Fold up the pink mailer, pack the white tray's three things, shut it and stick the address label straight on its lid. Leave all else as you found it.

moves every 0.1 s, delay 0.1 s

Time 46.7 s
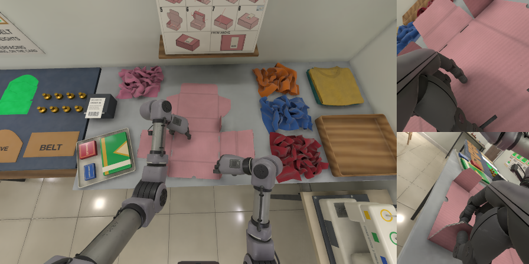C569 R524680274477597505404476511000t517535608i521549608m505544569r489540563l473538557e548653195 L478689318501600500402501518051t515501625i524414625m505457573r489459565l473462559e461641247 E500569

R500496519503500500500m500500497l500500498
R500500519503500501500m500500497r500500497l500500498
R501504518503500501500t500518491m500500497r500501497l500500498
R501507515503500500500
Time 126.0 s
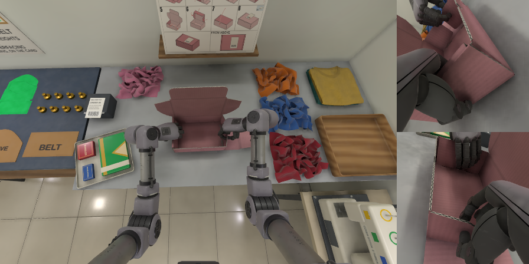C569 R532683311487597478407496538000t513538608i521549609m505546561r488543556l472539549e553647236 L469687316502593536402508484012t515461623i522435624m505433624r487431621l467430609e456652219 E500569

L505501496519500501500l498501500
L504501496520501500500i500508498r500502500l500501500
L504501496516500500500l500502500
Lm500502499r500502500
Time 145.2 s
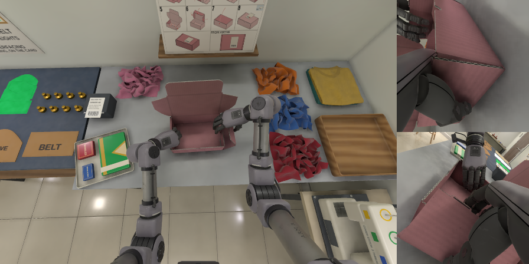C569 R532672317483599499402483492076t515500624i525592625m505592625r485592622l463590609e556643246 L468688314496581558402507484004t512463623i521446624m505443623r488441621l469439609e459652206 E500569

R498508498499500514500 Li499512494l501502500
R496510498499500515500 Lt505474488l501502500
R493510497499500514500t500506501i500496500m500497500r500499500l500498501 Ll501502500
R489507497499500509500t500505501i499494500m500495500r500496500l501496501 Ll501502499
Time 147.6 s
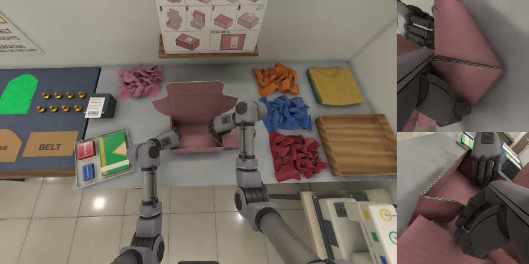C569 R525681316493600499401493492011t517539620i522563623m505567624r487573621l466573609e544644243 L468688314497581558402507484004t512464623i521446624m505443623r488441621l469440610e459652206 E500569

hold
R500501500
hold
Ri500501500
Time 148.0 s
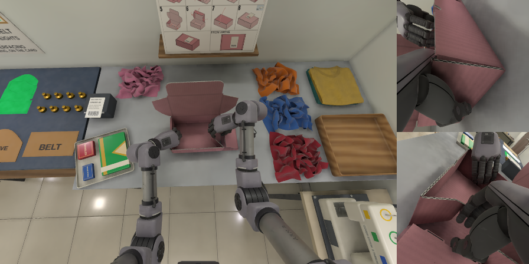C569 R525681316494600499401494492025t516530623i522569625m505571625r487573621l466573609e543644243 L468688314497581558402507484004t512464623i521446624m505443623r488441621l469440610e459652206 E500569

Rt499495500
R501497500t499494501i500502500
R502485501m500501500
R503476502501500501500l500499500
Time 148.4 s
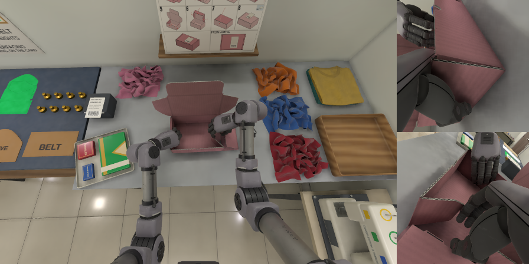C569 R525679316494600499400494492030t515526624i523571625m505571625r487573621l466573609e543643244 L468688314496581558402507484004t512464623i521446624m505443623r488441621l469440610e459652206 E500569

R503473501502502502500m500500501r500499500
R504473499503503503500i500499500m500499500r500498500l500498500
R506474499503503505500m500498500r500498500
R511475499502503506500t500503500m500497500r500498500l501497500
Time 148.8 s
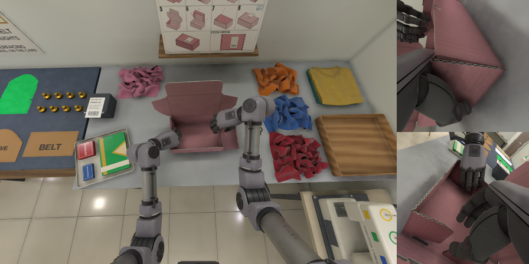C569 R526667316489599504401489495032t515524624i523570625m505571625r487571621l467572609e546644243 L468688314497581558402507484004t512464623i521446624m505443623r488441621l469440610e459652206 E500569

R519475499500502507500t500505500i500496500m500495500r500496500l501495500
R526474499498500508500m500495500r500496500
R532475500497498507500i500496500r500496500l501496500
R535481500497498505500t500504500i500496500m500496500r500496500l501496500
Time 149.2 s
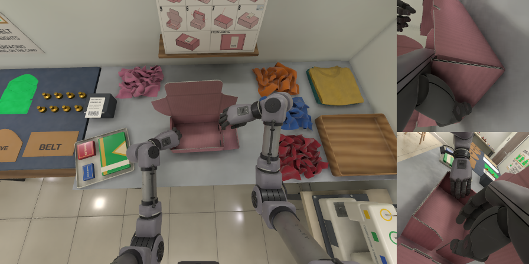C569 R536656316480598502402480496022t515528624i522567625m505565625r487567621l468567609e563643245 L468688314497581558402508484004t512464623i521446624m505443623r488441621l469440610e459652206 E500569

R537490501497498505500t500503500i500496500r500496500
R539498501498499507500i500499500m500499500
R541504501499499508500t501509497i500496499m500497499r500498500
R541507500499500508500t500501500i500499500m500499500
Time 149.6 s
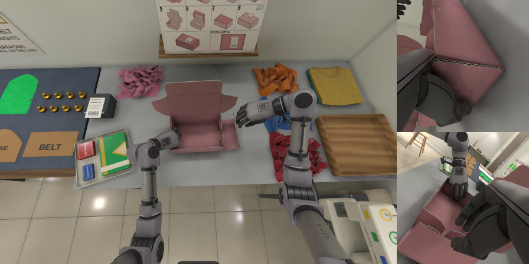C569 R552654316471596499404471495015t515533624i522563625m505563625r488563621l468564609e584638245 L468688314497581558402508484004t512464623i521446624m505443623r488441621l469440610e459652206 E500569

R541507501500500508500t500504499i500498500m500499500
R535506501500500506500t501506498i500497499m500498499
R520504501500500503500t500497501i500500501m500501500
Rm500501500
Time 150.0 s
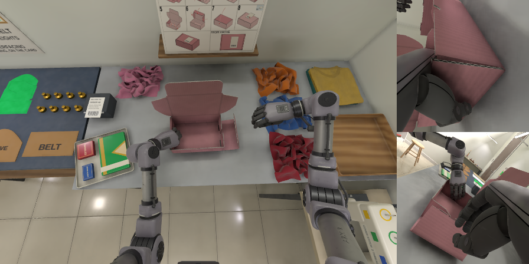C569 R565656316463593498407463495007t516538622i522560624m505561624r488562621l468564609e596633244 L468688314497581558402508484004t512464623i521446624m505443623r488441621l469440610e459652206 E500569

Ri500502501
hold
R498507499500500501500t500503500i500497500m500498501r500498500l500498500
R493524499500500503500t500503499i500498499m500500501r500496500l501496500
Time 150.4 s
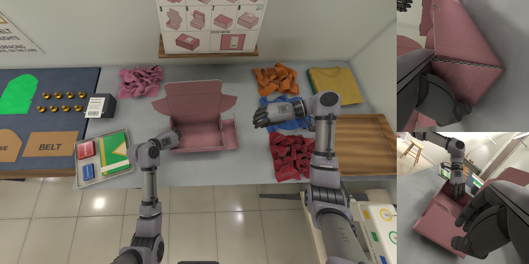C569 R565657316462593499408462495014t515532625i522562626m505562625r488562621l469563609e595633243 L468688314497581558402508484004t512464623i521446624m505443623r488442621l469440610e459652206 E500569

R488538500499500505500t501511497i499494498m500498499
R485544500499500506500t500501500i500498500m500497500r500499500l500499500
R487542499500500505500t500504499i500498500m500497499r500499500l500499500
R491538499500500504500t501509497i500495499m500496499
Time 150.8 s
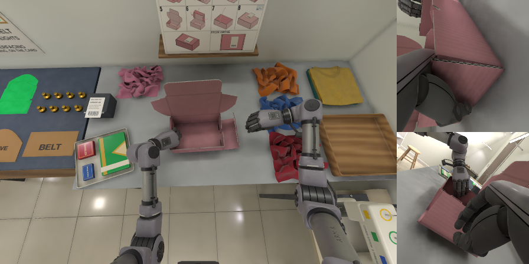C569 R559674316455589498411455495005t515538623i521558625m505559625r488559621l469560609e588637244 L468688314497581558402507484004t512464623i521446624m505443623r488442621l469441610e459652206 E500569

R493534499500500503500t500497501i500501500m500499500
R495532500500500503500
R493528500m500501501
R489515500501500501500r500501500
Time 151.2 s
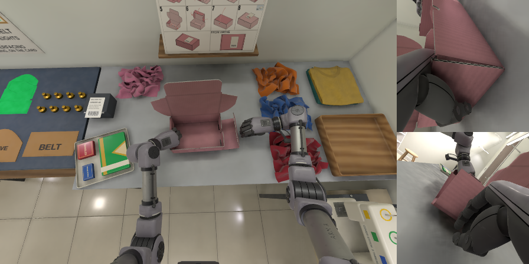C569 R556688316450587497413450495007t515536624i521558625m505558625r488558621l469560609e583637248 L468688314497581558402507484004t512464623i521446624m505443623r488442621l469441610e459652206 E500569

R488502499500500502500t500498500i500501500m500502500r500502500l500501500
R490494498500500506500
R490490498499500510500t499495501i500503501m500508502r500503500l499503500 Lm500503499l501503499
R490488498499500513500i500503500m500511503l499503500
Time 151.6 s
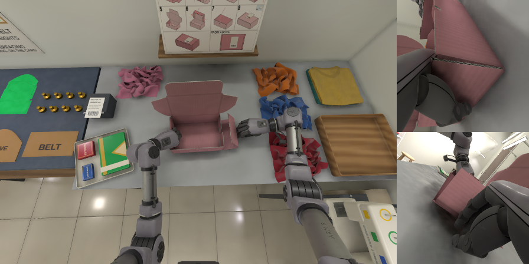C569 R552686316443582497418443495008t515534624i522560625m505555623r488561621l469561609e582637247 L468688314496581558402507484004t512464623i521446624m505444623r488442621l469440610e459652206 E500569

R489488499499500513500t500497500m500512503r500502500
R488489499499500509500t500497500i500504500m500513502r500504500l499504500 Lt505474489l501502499
R487489499500499505500t500499499i500501500m500508501r500501500l500501500
R486490499t500497500i500503501m500507501r500503500l499503500
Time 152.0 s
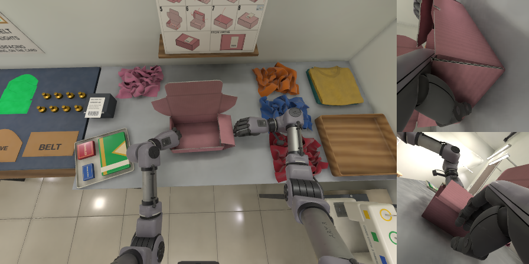C569 R547681316433574497426433496020t515530624i522564625m505568626r488564621l468565609e582637248 L468688314496581558402507484004t512464623i521446624m505443623r488442621l469440609e459652206 E500569

R484491499500500501500i500502500 Ll500501500
R482493498m500503500
R482495498
R482497499m500501500
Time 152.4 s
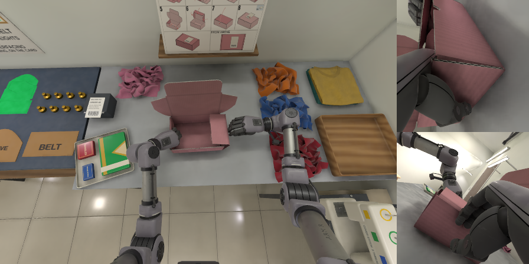C569 R540678315432573497427432495024t515528625i522565625m505569625r488566621l468567609e579640245 L468688314497581558402508484004t512464623i521446624m505443623r488442621l469440609e459652206 E500569

R485499499m500500501
R492499500m500499500
Rm500499500
R500500500m500499500
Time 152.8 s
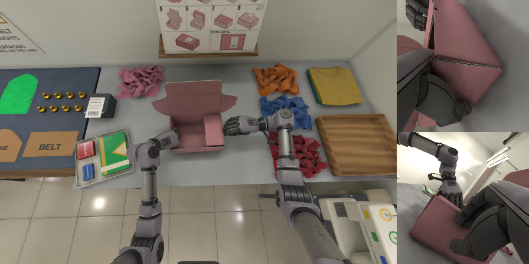C569 R536677315432573497427432496024t515528625i522566625m505568625r488566621l468567609e577641244 L468688314497581558402507484004t512464623i521446624m505443623r488442621l469440609e459652206 E500569

hold
R500498500t500498500i500502500m500501501r500502500l500502500
R499494500500500501500
R498490501500499502500m500502500
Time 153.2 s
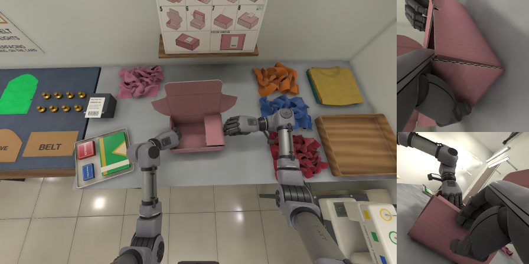C569 R536676315432573497427431496025t515527625i522567625m505567626r487567621l468568609e577641244 L468688314497581558402508484004t512464623i521446624m505443623r488442621l469440609e459652206 E500569

R498489501500499503500
R496490502t500498500i500502500m500504500r500502500l500501500
R493495502500500500500
R489499502500500498500t500499500r500501500l500501500 Li499512494l501502499
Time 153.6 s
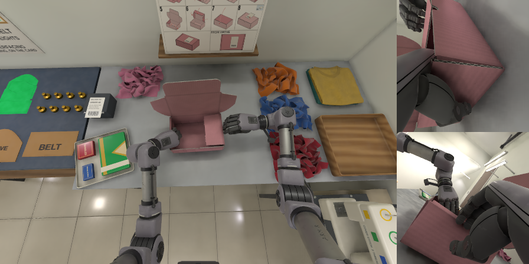C569 R534672316430571496429430495027t515525625i522566625m505568625r487569621l467569609e577641244 L468688314497581558402508484004t512464623i521446624m505443623r488442621l469440609e459652206 E500569

R486501503500500498500m500504501
R484502503500500498500i501507502 Lt506474489
R483502502500500498500i501510503m500507503 Lt506473488i499511495l500499500
R482502501500500496500t500498500i501515503m500512504r500502500l499502500
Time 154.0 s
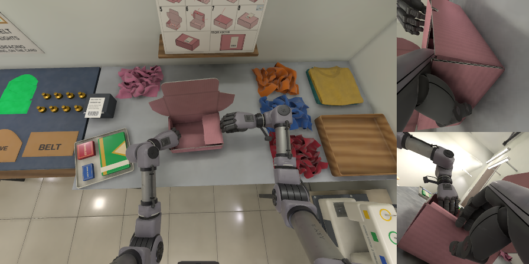C569 R530672317433574496426432495021t515525625i522558622m505564623r487569621l467569609e573641245 L467688314496581559402507484004t512466624i521448623m505445623r488443620l470442608e458652206 E500569

R484502500500500494500t500494500i502524504m500517504r500506500l499506500 Li499509496m500501500r500501500
R486502499500500492500t500493500i503529504m500520505r499507500l499507500 Lt507469487m500501500
R486502498500500491500i503533503m500523505
R485502498501500491500i503535503m500525505 Lr500501500
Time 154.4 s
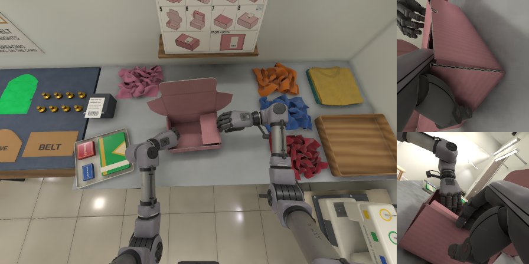C569 R528672318442581496419441494030t515518625i522560622m505566622r487576622l466576609e570642245 L466688314496581559402507484006t510470625i521452621m505446622r488444620l469440609e457653206 E500569

R484502498501500491500i504538502m500526505 Li500504498
R485504498500500489500i502527501m500515503 Lt508466486i499509497m500502499
R494504499501501486500i499491500m500493499 Lt507469487i499513495m500506498r500504499
R497506499501501483500t501501500i498482501m500487499
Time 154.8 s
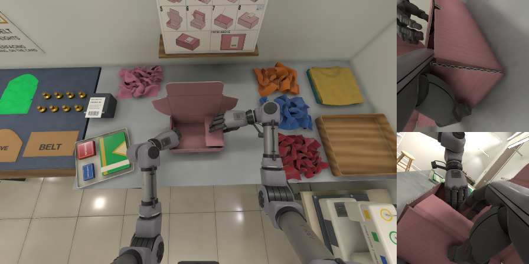C569 R524673318455589498411455494058t514516625i525593625m505587627r487577622l466577609e562644244 L468688314497581559402508484004t511466624i521449623m505445623r488443621l469440609e459652206 E500569

R496507499501500482500i498484500m500489498 Li499513494m500505498
R496507499501500483500t501500500i500504500m500499499r500498500l500499500
R498508497501500485500i501506500
R500510494501500487500t500499500i500502500
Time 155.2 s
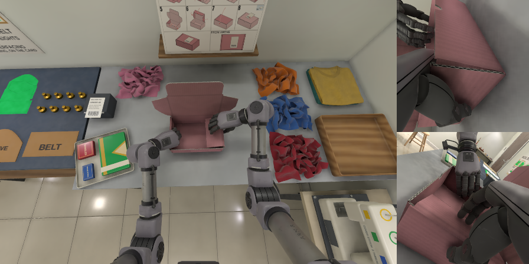C569 R524676317478597499403478494051t515516625i524585626m505580625r487575622l466576609e551644243 L468688314497581559402508484003t510466624i521449623m505446623r488444621l469440609e459652206 E500569

R500511494500500488500i499493500
R500511495500500489500i499490500r500498500l501497500
R502510497500499491500t500503500i500496500m500499500r500501500l500501500
R503508498500499494500t500509499i500499499m500497499r500501500l500501500
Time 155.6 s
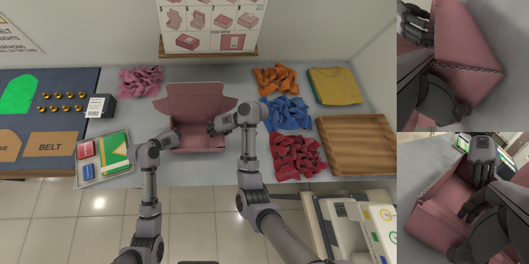C569 R524681315493600500400493494049t515516625i523578626m505581625r487574621l466574609e543644242 L468688314497581559402508484003t510466624i521449623m505446623r488444621l469440609e459652206 E500569

R502505499t500510498i500499499m500496499r500499500
Rt500508499m500496500r500499500l500498500
Ri500498500m500497500
Rt501505500i500497500m500497500r500499500l501497500
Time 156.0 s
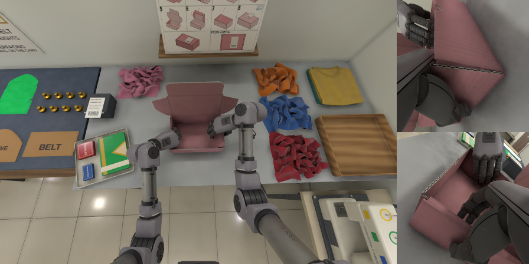C569 R525682315495600500400495493039t515524624i523578625m505577625r487574622l466574609e543644242 L468688314497581559402508484003t510466624i521449623m505446623r488444621l469440609e459652206 E500569

Rt501506499i500496500m500497500
R501502501501502500500t501508499i500495500m500496500l500498500 Lt508469487i499514493m500504498
R503505504503504500500t501510498i500495499m500496499r500499500l500498500
R505508506504505501500t500511498i500495499m500496499
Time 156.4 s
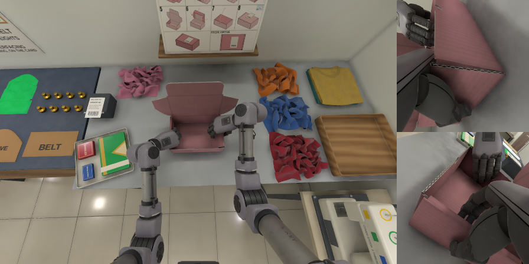C569 R525683316495600502400495496032t516527623i523574625m505574625r487573621l467572609e543645241 L468688314497581559402508484003t510466624i521450623m505446623r488444621l469440609e459652206 E500569

R506509507504505501500t500510498i500494499m500495499r500498500l501497500
R505508507504506500500t500508498i500494499
R505508507504506500500t500507498i500494499m500494499r500498500l501497500
R504507505503504500500t500504499i500497500m500496500
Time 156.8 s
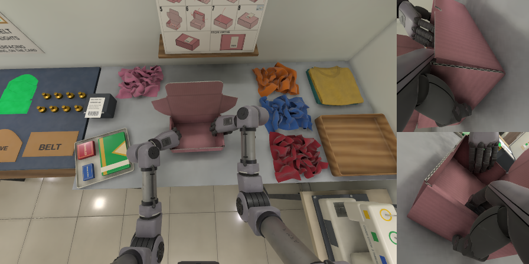C569 R527685319494600508400494504021t516534622i523570624m505571624r487572622l467570609e545646239 L468688314497581559402508484003t511466624i521449623m505446623r488444621l469440609e459652206 E500569

R504505502502502500500t500505499i500495500m500494499r500498500l500499500
R503505501t500509498i500493499m500493499r500497499
Rt501511497i500492498m500492498 Lt508470488i499515492
Rt501512496i499491498m500492498
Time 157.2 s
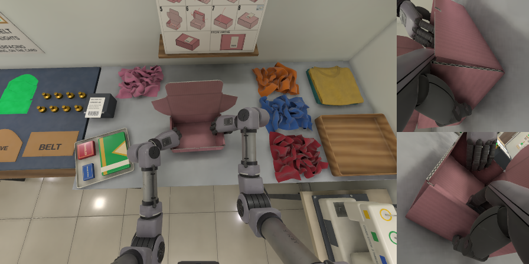C569 R527686319493599510400493504020t515534622i522569624m505571624r487572621l467570609e546646238 L469688314497581559402508484003t511466624i521449623m505446623r488444621l469440609e459652206 E500569

Rt501513496m500492498
Rt501514495i499491498
Rt501515495i499490498m500491498l500498500
Rt502516495r500497500
Rt502517494i499489498
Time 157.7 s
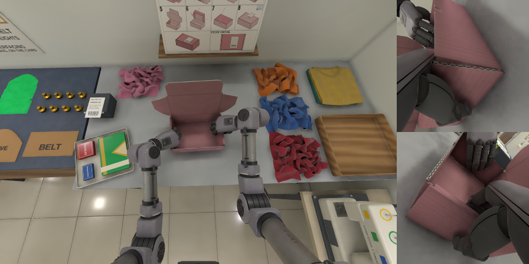C569 R527686319493599510400493504020t515535622i522569624m505570624r487572621l467570609e546646238 L468688314497581559402508484004t511466624i521449623m505446623r488444621l469440609e459652206 E500569

hold
R502505501501501499500t502519493i499488497m500490498r500496499l500498500
R503505499508501499500
R503505498515501500500
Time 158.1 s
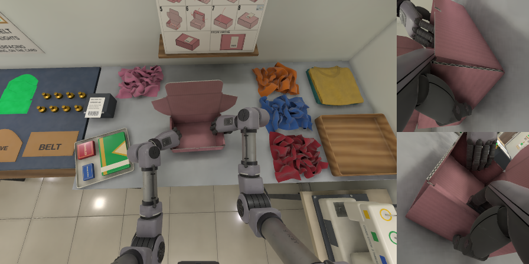C569 R527686320493599512400493504019t515535622i522568625m505570625r487571621l467570609e545647236 L469688314497581559402508484004t511466624i521449623m505446623r488444621l469440609e459652206 E500569

R504504496518501501500 Lt507471488i499516492
R504504496519501501500
R503505497519501500500i499488497m500489496r500496499l500497500
R503504497519501499500
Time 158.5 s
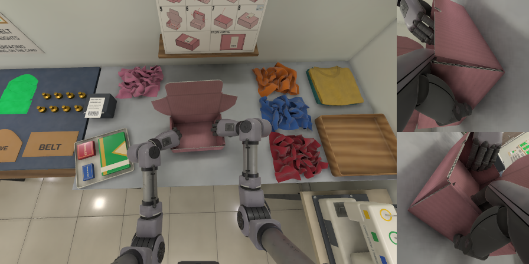C569 R528686319491593537401490502017t514537622i522568625m505570626r487570621l467569609e545651224 L469688314497581559402508484004t511466624i521449623m505446623r488444621l469440609e459652206 E500569

R503504497519501499500
R503504497518501499500l499498500
R503503498512501499500t503517493l499498500
Ri499487496l499498500
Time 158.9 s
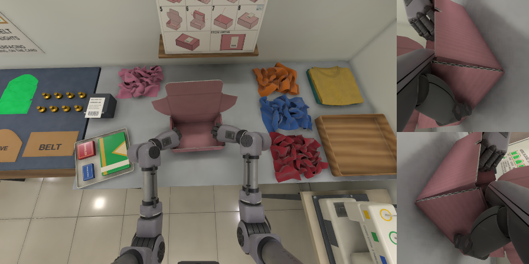C569 R528686319492580559401489501017t514537622i522568625m505569625r487569621l468567609e545652214 L469688314497581559402508484004t511466624i521449623m505446623r488444621l469440609e460652206 E500569

Rl499498500 Li499517491
R503502500l499498500
Rl499498500
Rt503511496i500491498m500492497r500498500l499499500
